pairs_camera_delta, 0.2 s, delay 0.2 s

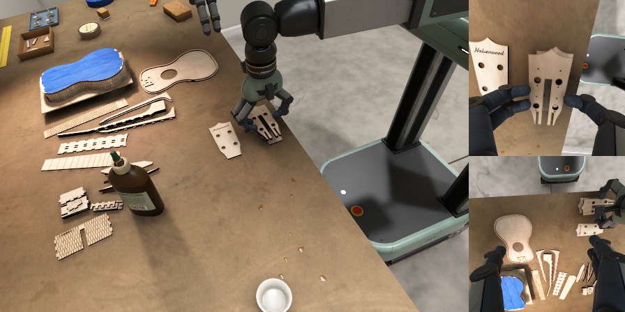R -73 -321 706, 11 63 77, 35 70 -62, 126, tips 0 -75 146, 12 74 147, -12 74 147. L 70 -78 748, 11 63 77, 91 -37 18, 45, tips 0 32 130, 12 -30 131, -12 -30 130. Camera 561, -11 -63 -77

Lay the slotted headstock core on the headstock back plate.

R: position x=+0 y=+0 z=+0 | L: position x=+7 y=+5 z=+17 rotation rx=+0.2 ry=-0.1 rz=-0.2 grip=-15 thumb thumb_x=+0 thumb_y=-5 thumb_z=-2 index index_x=+0 index_y=+3 index_z=-1 middle middle_x=+0 middle_y=+5 middle_z=-2
